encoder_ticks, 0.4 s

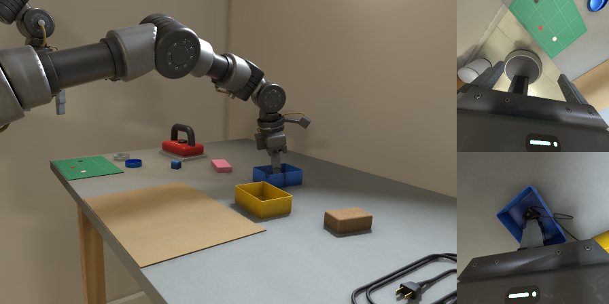R joints -66 147 9 46 -32 47 -173, 665 -621 880, 20 -12 -97, -89 -44 -13, 0. L joints 149 -12 -132 94 -27 53 -155, 455 -41 1033, 0 0 -100, 0 -100 0, 110. Torso joints 599. Camera -254 -838 1153, 91 35 -23, 37 -93 3
1298,3719,2151,2572,1682,2578,83,0,3740,1914,551,3117,1739,2655,287,110,599

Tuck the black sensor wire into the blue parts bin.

1292,3713,2182,2558,1643,2572,179,0,3740,1914,551,3117,1739,2655,286,110,599
